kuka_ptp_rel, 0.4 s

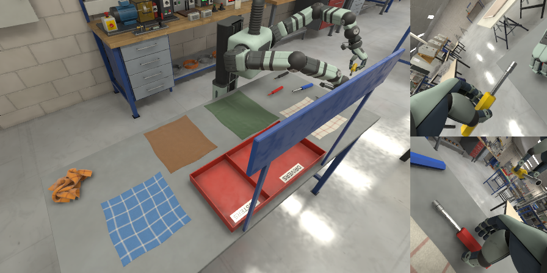R joints 105 -8 47 56 13 -32 -72, 571 127 23, 0 0 -100, 23 97 0, 45, tips 12 11 105, 18 69 105, 3 68 105, -10 69 102. L joints 130 53 60 94 62 0 -50, 573 313 162, 0 0 -100, -100 1 0, 18, tips 13 -22 105, 18 -52 106, 3 -53 105, -10 -52 102. Torso joints 682. Base. Camera 610 -1109 770, -44 54 -72, 78 63 -1

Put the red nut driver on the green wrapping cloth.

R: PTP_REL {A1 -0.78, A2 -0.05, A3 -0.31, A4 -0.11, A5 -0.16, A6 0.72, A7 0.09}
R: GRIP(45.1)
L: GRIP(3.0)
